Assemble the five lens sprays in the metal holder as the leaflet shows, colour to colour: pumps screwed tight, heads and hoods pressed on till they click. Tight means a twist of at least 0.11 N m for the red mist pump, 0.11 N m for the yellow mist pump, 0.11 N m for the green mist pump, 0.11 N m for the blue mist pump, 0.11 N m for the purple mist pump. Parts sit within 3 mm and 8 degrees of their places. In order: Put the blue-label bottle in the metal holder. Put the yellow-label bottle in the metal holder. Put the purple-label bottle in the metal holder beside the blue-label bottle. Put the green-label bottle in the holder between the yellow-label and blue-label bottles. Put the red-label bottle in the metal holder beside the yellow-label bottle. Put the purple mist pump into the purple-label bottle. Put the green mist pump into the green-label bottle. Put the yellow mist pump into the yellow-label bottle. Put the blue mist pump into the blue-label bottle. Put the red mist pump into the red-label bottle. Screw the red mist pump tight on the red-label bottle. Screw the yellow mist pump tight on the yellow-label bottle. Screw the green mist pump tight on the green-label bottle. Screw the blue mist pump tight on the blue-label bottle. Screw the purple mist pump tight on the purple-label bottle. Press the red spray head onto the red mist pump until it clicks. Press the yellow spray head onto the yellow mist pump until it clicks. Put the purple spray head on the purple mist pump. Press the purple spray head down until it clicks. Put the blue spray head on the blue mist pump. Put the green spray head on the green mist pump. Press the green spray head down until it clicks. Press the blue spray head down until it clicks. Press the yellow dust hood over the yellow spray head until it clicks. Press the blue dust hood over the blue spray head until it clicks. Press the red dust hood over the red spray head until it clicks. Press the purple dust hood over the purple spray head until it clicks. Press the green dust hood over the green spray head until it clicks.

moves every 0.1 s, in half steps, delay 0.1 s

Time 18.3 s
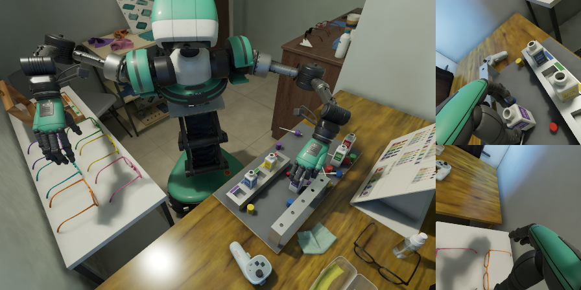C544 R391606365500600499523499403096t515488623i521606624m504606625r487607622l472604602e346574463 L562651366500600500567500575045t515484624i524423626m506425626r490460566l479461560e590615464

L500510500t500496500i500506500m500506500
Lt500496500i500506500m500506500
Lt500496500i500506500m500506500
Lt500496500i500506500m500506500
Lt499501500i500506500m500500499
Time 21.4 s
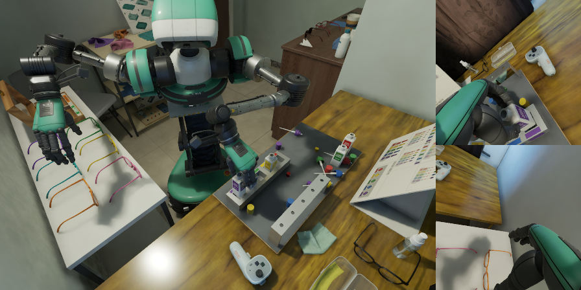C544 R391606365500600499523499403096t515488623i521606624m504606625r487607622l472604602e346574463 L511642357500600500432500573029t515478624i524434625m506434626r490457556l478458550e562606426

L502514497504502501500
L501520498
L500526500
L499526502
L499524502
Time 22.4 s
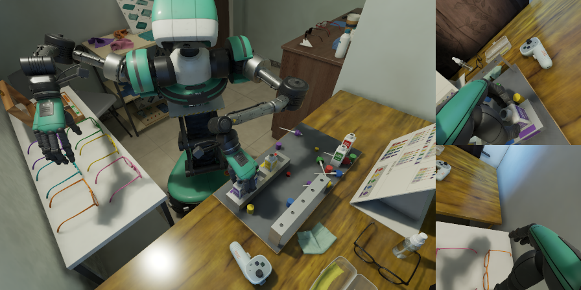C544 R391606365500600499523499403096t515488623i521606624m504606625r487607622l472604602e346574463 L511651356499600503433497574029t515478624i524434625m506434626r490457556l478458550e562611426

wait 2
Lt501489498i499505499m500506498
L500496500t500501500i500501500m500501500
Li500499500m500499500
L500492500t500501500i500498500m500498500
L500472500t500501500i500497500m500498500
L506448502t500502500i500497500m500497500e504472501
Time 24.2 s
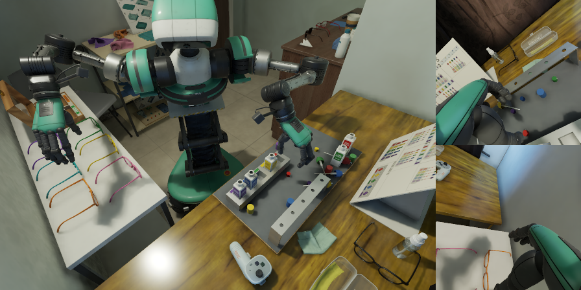C544 R391606365500600499523499403096t515488623i521606624m504606625r487607622l472604602e346574463 L556635374499600501428498570060t515491624i524416626m507415625r490459565l478460558e589605459

L623498549r500500501
L625500551500496500500
L625502551500494500500
L619504549
L608510543498496499500
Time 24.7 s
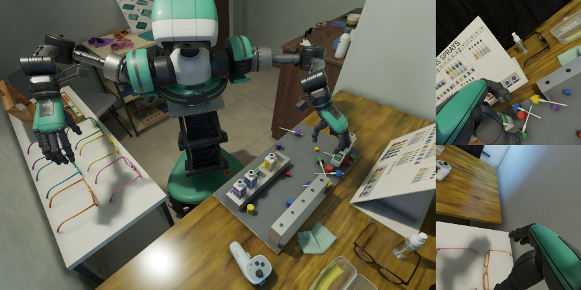C544 R391606365500600499523499403096t515488623i521606624m504606625r487607622l472604602e346574463 L589635387499600500425499567060t515491624i524416626m507415625r490460566l478460559e594604484

L588516536
L555528523
L528534513
L509524504
hold
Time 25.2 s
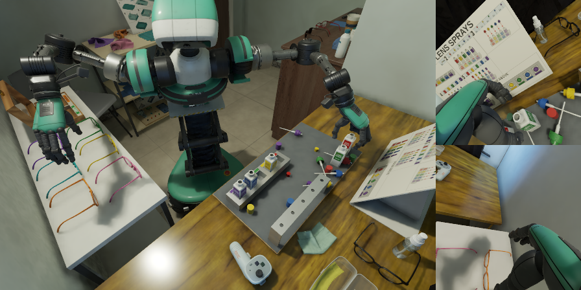C544 R391606365500600499523499403096t515488623i521606624m504606625r487607622l472604602e346574463 L608641395499600500424499565060t515491624i524416626m507415625r490460566l478460559e594603496

hold
hold
L497520500500498500500t500495500i500504500m500505500
L497538500
L497546500t500495500i500505500m500505500
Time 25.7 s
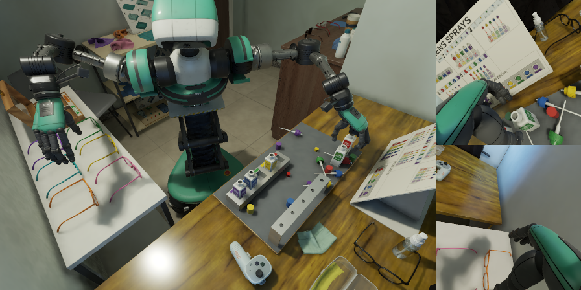C544 R391606365500600499523499403096t515488623i521606624m504606625r487607622l472604602e346574463 L608645395499600500424500565056t515489624i524418626m507418625r490460566l478460559e594603497

L498540499t500496500i500505500m500505500
L500530500t500496500i500505500m500505500
L500518500t500496500i500506500m500505500
L500510500t500496500i500506500m500505500
Lt500496500i500506500m500505500
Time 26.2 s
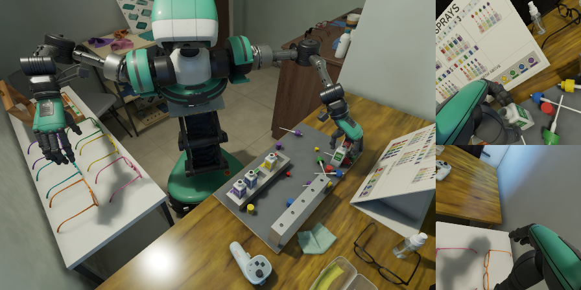C544 R391606365500600499523499403096t515488623i521606624m504606625r487607622l472604602e346574463 L608653395499600500424500565041t515482624i524426626m507426625r490460566l478460559e594604497

Lt499496500i500506500m500505500
Lt499496500i500506500m500505500
Lt500495500i500507500m500505500
L500492500t501500500i500501499m500502500
L499468502t501491498i499505498m500503499r500500499l501500499
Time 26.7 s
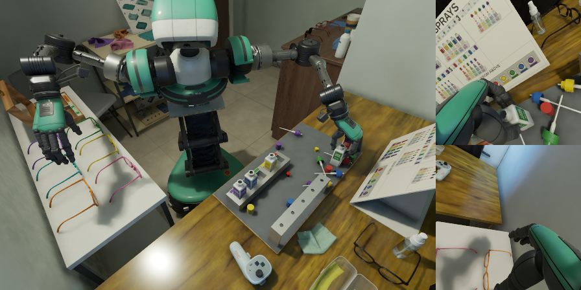C544 R391606365500600499523499403096t515488623i521606624m504606625r487607622l472604602e346574463 L608653394499600500424500565031t515479625i524434626m507432626r490460566l478460559e594604497

L499436502t501482495i499508497m499506497r500500497l501500498
L491400498t502476493i498511497m499509496l501500497
L482374494500502500500t502478494i498512497r500500497
L475362494r500500497l500500498
L469364492502504501500m500510497r500500497l500500498
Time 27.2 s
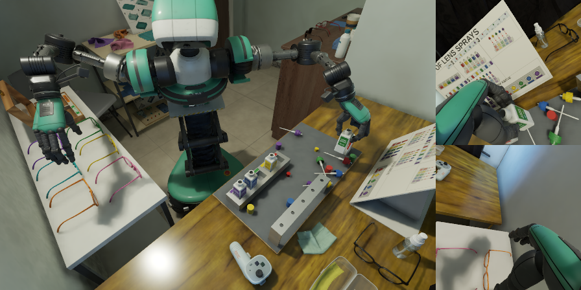C544 R391606365500600499523499403096t515488623i521606624m504606625r487607622l472604602e346574463 L605630394499600499424500565029t515477624i523433626m506433625r490460563l479460557e594603495

L448378486502504501500r500500497l500499498e504482438
L421398479500504500500e499476432
L393436473501504498500r500499497l500499498
L372474467503504500500
L362494464500504500500
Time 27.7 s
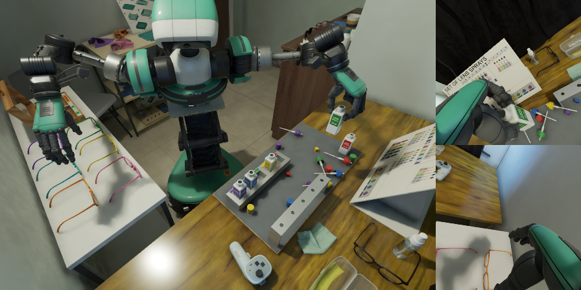C544 R391606365500600499523499403096t515488623i521606624m504606625r487607622l472604602e346574462 L586606389500600500427500568029t515477624i523434626m506433625r490459558l478459553e594599479

L362498464500504500500r499499498l500499498
L362500464500504500500e472478414
L364504466500504500500e463456420
L370522467500506500500r500498499e464448438
L383548473e465456449
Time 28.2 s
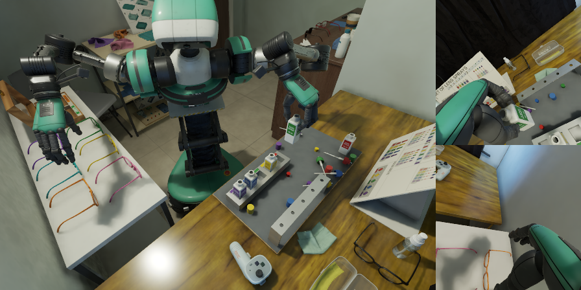C544 R391606365500600499523499403096t515488623i521606624m504606625r487607622l472604602e346574463 L550606380500600500429501570029t515477624i523434626m506433625r490458556l478458551e587593457

L416588479500504503500e478486466
L445618487e493518480
L469622492499504502500
L478608496
L484584498
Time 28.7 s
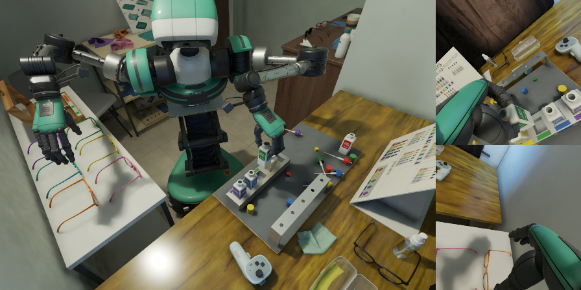C544 R391606365500600499523499403096t515488623i521606624m504606625r487607622l472604602e346574463 L532631376500600500431500573029t515477624i523434626m506433625r490457556l478458551e582591448

L490560500
L496532499
L500510500
hold
hold
L501502498504498501500
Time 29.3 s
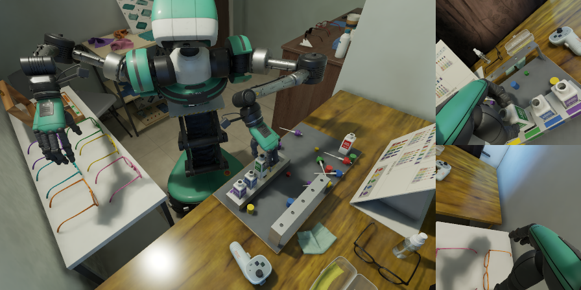C544 R391606365500600499523499403096t515488623i521606624m504606625r487607622l472604602e346574463 L531642375500600499431500573029t515477624i523434626m506433625r490457556l478458551e582597446

L502508497507496500500
L501514498506496499500
L502520501
L502524501t501479495m499510496e498504496
L500526500e500504497
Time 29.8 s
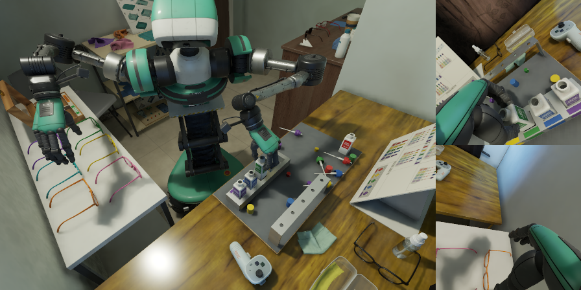C544 R391606365500600499523499403096t515488623i521606624m504606625r487607622l472604602e346574463 L531645375500600503430498571029t515477624i523434626m506433625r490457556l478458551e581598445

L500524500e498508496
L500518500e498506499
L500514503
L499508502
hold
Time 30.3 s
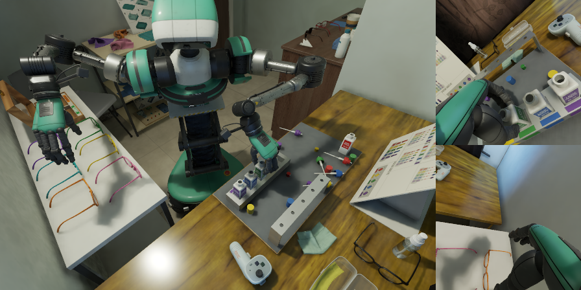C544 R391606365500600499523499403096t515488623i521606624m504606625r487607622l472604602e346574463 L531651375500600503430498571029t514477624i523434626m506433625r490457556l478458551e581599445

hold
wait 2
Lt501489498i500506499m500505499
L500496500t501500500i500501500m500501500
Lt500501500i500499500m500499500
L500492500t500501500i499498500m500498500
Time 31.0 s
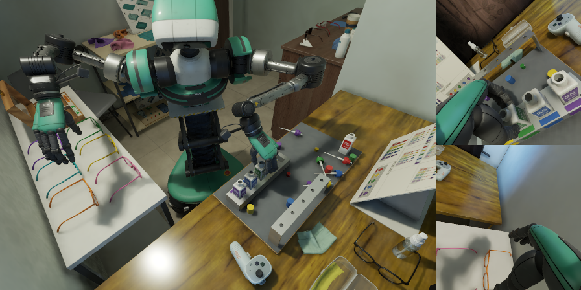C544 R391606365500600499523499403096t515488623i521606624m504606625r487607622l472604602e346574463 L531651375500600503430498571031t514478624i524433626m506433625r490457556l478458551e581600444

L500470500t500501500i500498500m500498500
L508444503t500502500i500497500m500497500
L541430516t500507500i500490500m500492500r500502504l501502502
L579430531t500512500i500485500m500487500r500501503l500501503e541480573
L612452544t500509500m500488500r500502507l501502506e551492603
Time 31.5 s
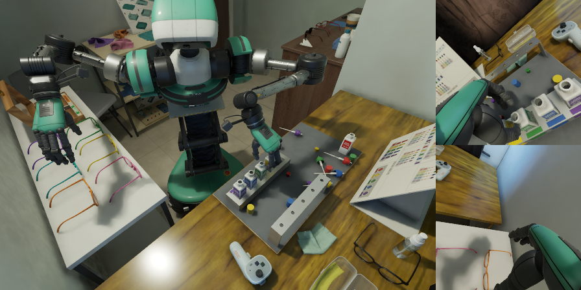C544 R391606365500600499523499403096t515488623i521606624m504606625r487607622l472604602e346574463 L534641376500600503430498571040t514482625i523428626m506428626r490457557l478459552e583597448

L627476550499498502500r500501504l500501504e547506617
L632494551t501501500r500500504
L632500551r500500502l500500502
L632500551r500500502
L631500553r500500502
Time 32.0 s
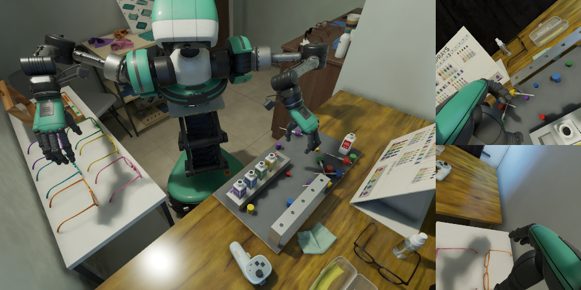C544 R391606365500600499523499403096t515488623i521606624m504606625r487607622l472604602e346574463 L566635388499600502429498571060t515491625i523416626m506416625r490459564l478461557e593599477

L631500553498498499500r500500502l501500501
L632500551497498500500r500501501
L632500551
L627502550
L615510546498498499500
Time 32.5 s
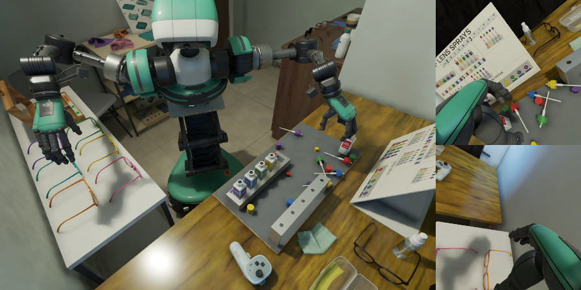C544 R391606365500600499523499403096t515488623i521606624m504606625r487607622l472604602e346574463 L600635402498600501429498570060t515491625i523416626m506416625r490460566l479461559e593603502

L598518539e492510534
L565528526e494512521
L532532514
L509524504
hold
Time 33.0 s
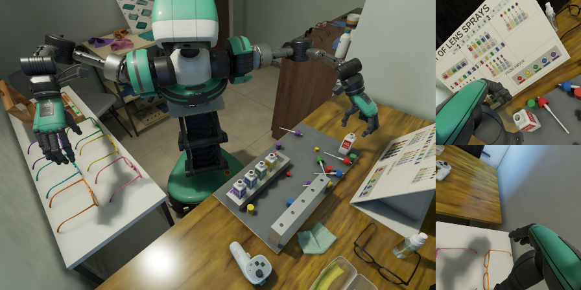C544 R391606365500600499523499403096t515488623i521606624m504606625r487607622l472604602e346574463 L622641410498600500428499570060t515491625i523416626m506416625r490460566l479461559e590606510

hold
hold
L500520500t500498500i500501500m500503500
L500540500498500499500t500495500i500503500m500505500
L499548502m500505500
